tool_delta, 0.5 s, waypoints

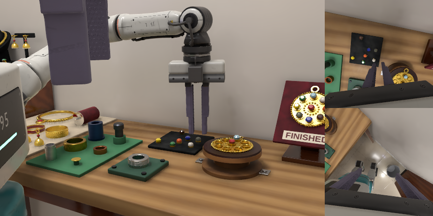R -63 28 301, 0 100 0, 5 0 -100, 128. L 79 269 856, 1 100 0, 98 -1 -19, 20. Base. Camera 331, -1 24 97, 100 3 0

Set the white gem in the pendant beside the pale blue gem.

R500500500500500500500 L513480521501500488500 B500500500
